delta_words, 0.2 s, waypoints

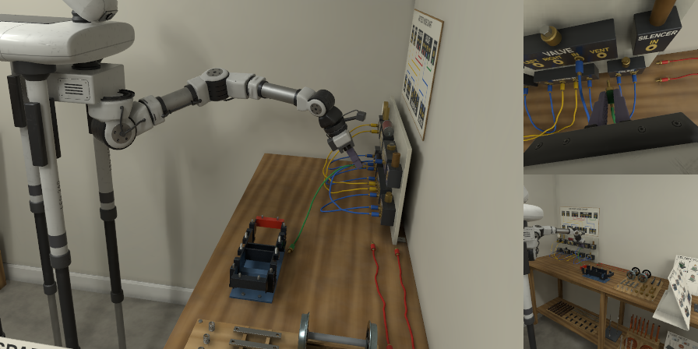R 319 520 1424, 58 82 -4, -7 0 -100, 12. Base. Camera 717, 1 37 93, 100 -4 0

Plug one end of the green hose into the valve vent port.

R right 16 up 2 away 9 cw 6 close 12 B500500500
